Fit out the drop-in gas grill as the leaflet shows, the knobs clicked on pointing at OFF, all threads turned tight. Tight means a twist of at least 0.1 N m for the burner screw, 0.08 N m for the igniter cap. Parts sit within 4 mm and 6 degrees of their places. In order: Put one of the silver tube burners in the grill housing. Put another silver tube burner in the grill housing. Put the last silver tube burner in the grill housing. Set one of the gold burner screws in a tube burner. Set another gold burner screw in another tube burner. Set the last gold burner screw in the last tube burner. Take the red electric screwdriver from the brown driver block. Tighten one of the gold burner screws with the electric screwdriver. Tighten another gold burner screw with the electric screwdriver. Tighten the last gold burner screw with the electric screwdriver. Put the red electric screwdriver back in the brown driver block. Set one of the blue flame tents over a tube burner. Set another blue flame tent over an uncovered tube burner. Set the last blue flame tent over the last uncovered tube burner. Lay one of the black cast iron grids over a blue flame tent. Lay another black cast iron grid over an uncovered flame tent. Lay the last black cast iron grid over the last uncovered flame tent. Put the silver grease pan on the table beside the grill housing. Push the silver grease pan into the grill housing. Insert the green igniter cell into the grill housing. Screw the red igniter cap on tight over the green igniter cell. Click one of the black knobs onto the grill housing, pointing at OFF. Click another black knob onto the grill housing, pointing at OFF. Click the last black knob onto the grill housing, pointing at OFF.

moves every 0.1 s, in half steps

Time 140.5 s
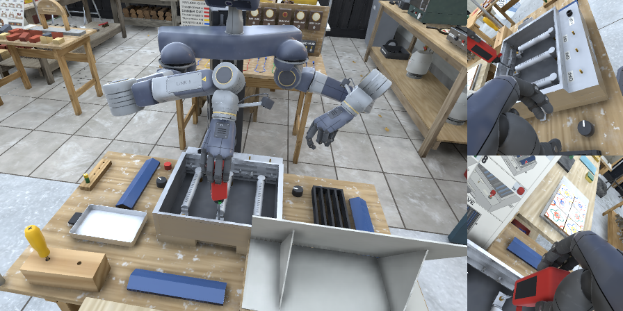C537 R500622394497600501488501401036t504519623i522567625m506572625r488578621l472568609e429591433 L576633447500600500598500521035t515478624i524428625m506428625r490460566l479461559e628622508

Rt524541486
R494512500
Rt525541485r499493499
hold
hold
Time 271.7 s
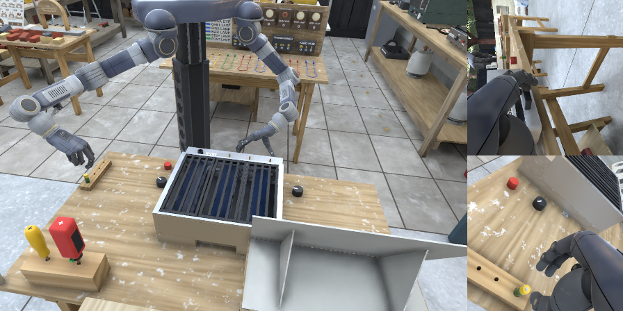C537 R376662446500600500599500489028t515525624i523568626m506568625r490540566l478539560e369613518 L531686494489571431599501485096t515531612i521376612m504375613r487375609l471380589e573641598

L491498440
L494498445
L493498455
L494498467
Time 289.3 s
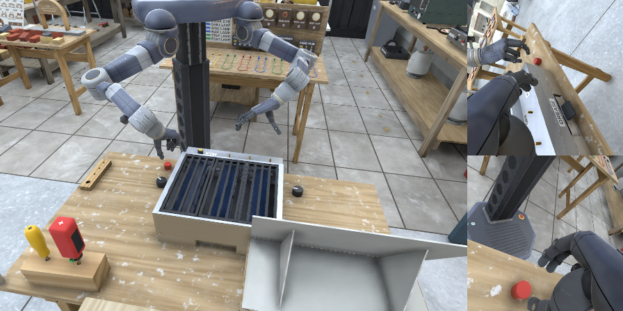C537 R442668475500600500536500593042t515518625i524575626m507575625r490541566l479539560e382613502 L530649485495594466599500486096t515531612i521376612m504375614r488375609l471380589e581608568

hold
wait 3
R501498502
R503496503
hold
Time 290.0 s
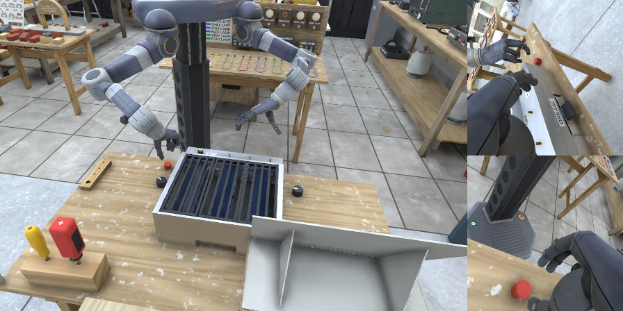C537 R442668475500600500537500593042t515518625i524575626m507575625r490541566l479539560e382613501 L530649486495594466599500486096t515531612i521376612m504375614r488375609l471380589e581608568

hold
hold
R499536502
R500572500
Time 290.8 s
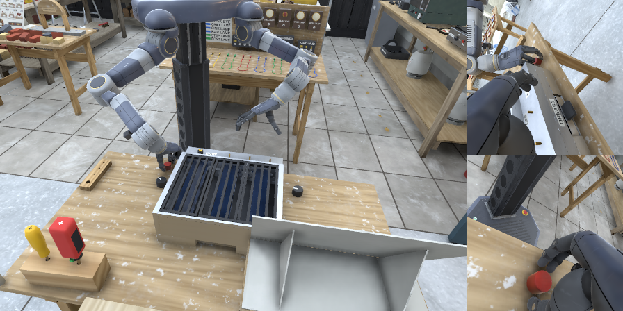C537 R442683475500600500536500593042t515518625i524575626m507575625r490541566l479539560e385619502 L530649485495594466599500486096t515531612i521376612m504375614r488375609l471380589e581608568

hold
hold
R501498502t500506500i500495500m500495500
hold
Rt500506500i500494500m500495500
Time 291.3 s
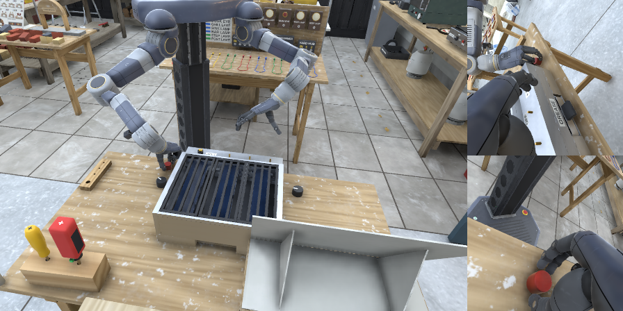C537 R442683475500600500537500593033t515523625i524571626m507571625r490541566l479539560e385619502 L530649486495594466599500486096t515531612i521376612m504375614r488375609l471380589e581608568

Rt500505500i500494500m500495500
Rt500505500i500494500m500495500
Rt500505500i500494500m500495500
Rt500500499i500499500m500495500
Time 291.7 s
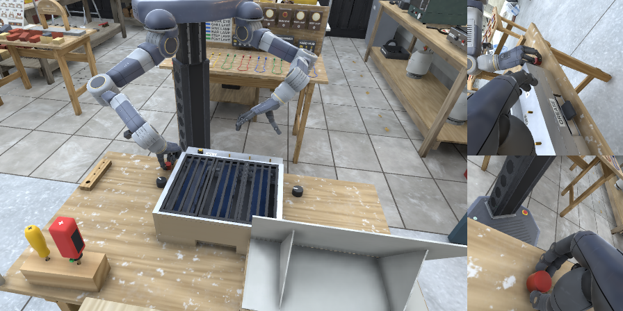C537 R442683475500600500537500593024t515527625i524566626m507566626r490541566l479539560e385619502 L530649486495594466599500486096t515531612i521376612m504375614r488375609l471380589e581608568

Rm500494500
Rt500507499i500496499m500498499
Rt501515497i499492498m499496498r500500497l500500498
Ri499493498m499497498l501500497
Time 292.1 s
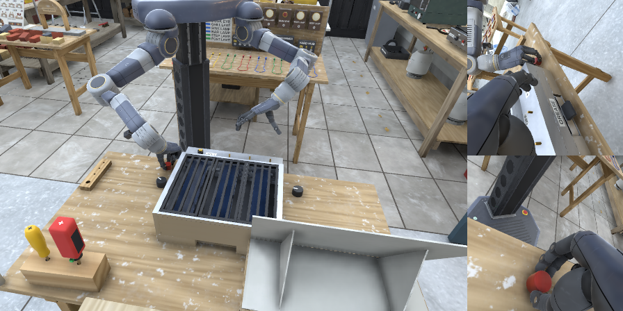C537 R442683475500600500537500593022t515528624i524565626m506564626r490541565l479539559e385619502 L530649486495594466599500486096t515531612i521376612m504375614r488375609l471380589e581608568

Rt501515496i499492498m500495497r500500497
Rt501515496m500494497r500500497l501501497
Ri499491498r500500497
Rl500500498
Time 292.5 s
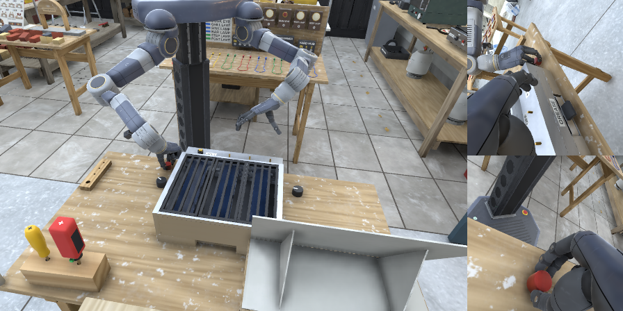C537 R442683475500600500537500593021t515528624i524564626m506564625r490541561l479540555e385619502 L530649486495594466599500486096t515531612i521376612m504375614r488375609l471380589e581608568

Rt502516496m500493498r500500497l500500498
Ri498491497l500500498
R499478502500496500500t502517495r500501497l500501498
R499444502500488500500l500501498
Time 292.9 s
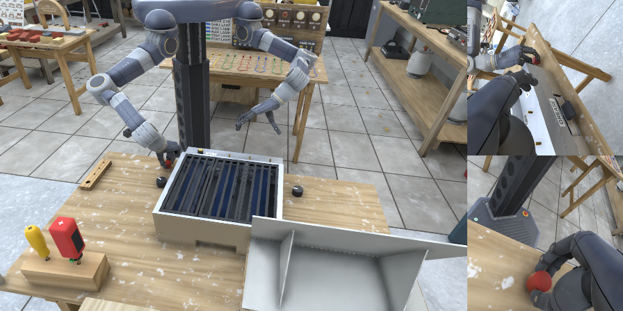C537 R442682475500600500535500594021t515528624i524564626m506564625r490541558l479540553e384618502 L530649486495594466599500486096t515531612i521376612m504375614r488375609l471380589e581608568

R501418502500480500500t502518495i498490497m499493497r500501498e500454477
R501412502499472502500m499492497r500501499e501424465
R506418502499466502500t502520493i498489496m500491496r500501499l500501499e512404456
R516426502500464500500e524406457
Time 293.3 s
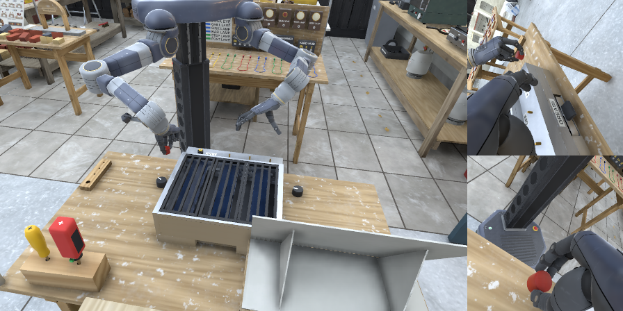C537 R442664475500600500516500599021t515529624i524564626m506564625r490542557l478541552e385603495 L530649486495594466599500486096t515531612i521376612m504375614r488375609l471380589e581608568

R530436497500464500500t502520494r499501499e538416458
R545450495500466500500e558426453
R560464491502466501500e574432455
R571476488500466500500e588460455 Le499498498
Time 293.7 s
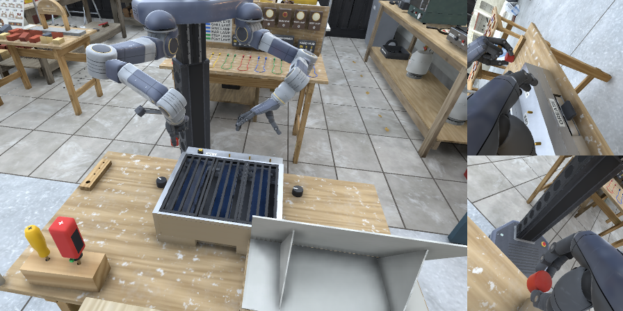C537 R452652473500600500488500599021t515528624i524564625m507564625r490543556l478542551e397585486 L530649486495594466599500486096t515531612i521376612m504375614r488375609l471380589e581608568

R582482488500464500500e596488459
R584486489500464500500e598498466
R577498489500468500500e593504475
R567510491498474499500
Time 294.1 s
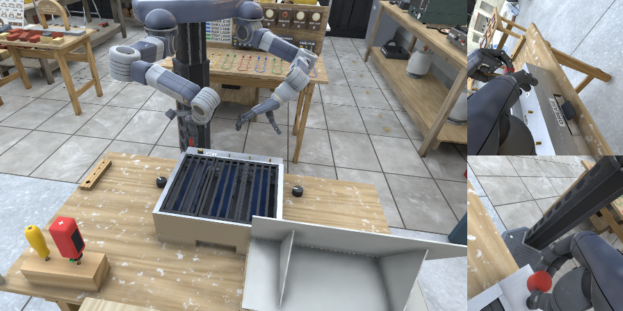C537 R470650470500600500463500593021t515528624i524564625m507564625r489543556l478542551e417584478 L530649486495594466599500486096t515531612i521376612m504375614r488375609l471380589e581607568

R545516495498482499500
R519508499
R501500502500498500500
R497498503
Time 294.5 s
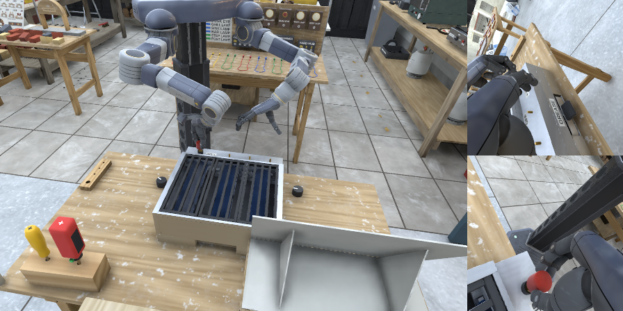C537 R476652469500600500455500589021t515528624i524564625m507564625r489543556l478542551e425585477 L530649486495594466599500486096t515531612i521376612m504375614r488375609l471380589e581607568

hold
hold
R500504500
R501508498
R500508500
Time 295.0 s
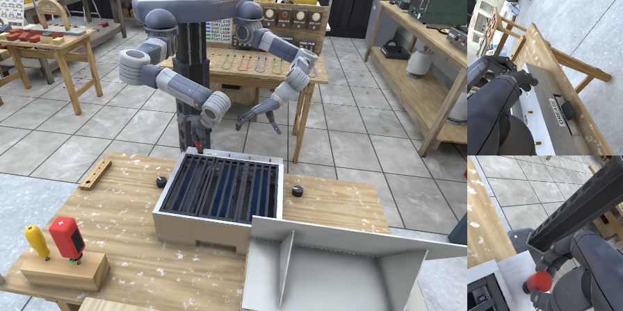C537 R476653469500600500455500589021t515528624i524564625m507564625r489543556l478542551e425586477 L530649486495594466599500486096t515531612i521376612m504375614r488375609l471380589e581607568

R499510502
R499512502
R499512502
R499510502
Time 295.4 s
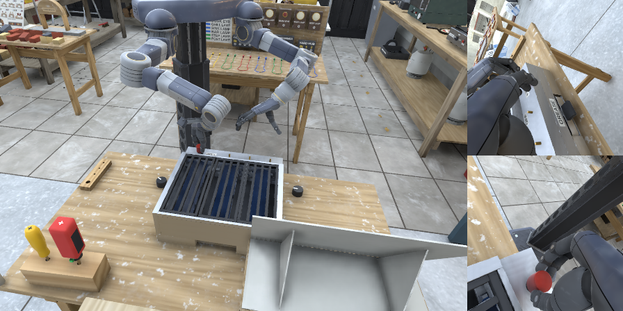C537 R476656468500600500455500589021t515528624i524564625m507564625r489543556l478542551e425588477 L530649486495594466599500486096t515531612i521376612m504375614r488375609l471380589e581607568

R499508502
R499504502
hold
hold
hold
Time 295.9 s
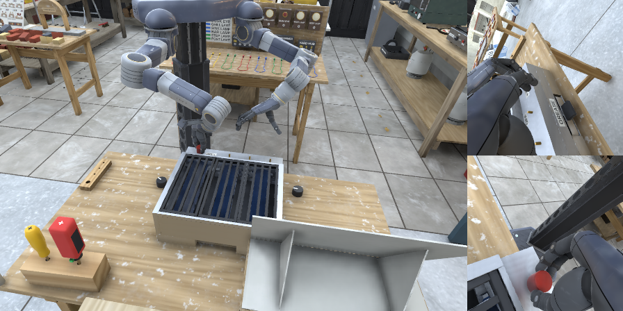C537 R476657469500600500455500589021t515529624i524564625m507564625r489543556l478542551e426589477 L530649486495594466599500486096t515531612i521376612m504375614r488375609l471380589e581607568

Re498516501
Re498530501
R499502502500514500500e486546505
R499502502498554499500
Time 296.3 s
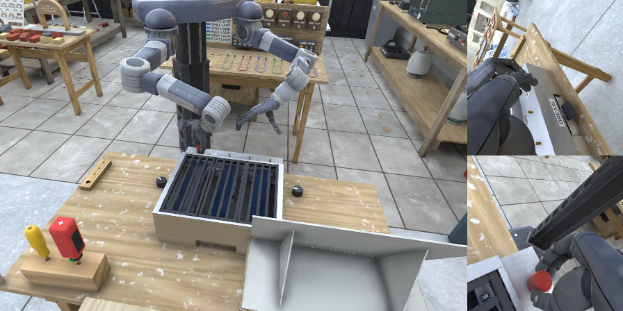C537 R476657469500600500459500591021t515529624i524564625m507564625r489543556l478542551e424594477 L530649486495594466599500486096t515531612i521376612m504375614r488375609l471380589e581607568

R498502501498590499500
R498502501501606498500e422530521
R498502501501608498500
R498502501500608500500e407520538
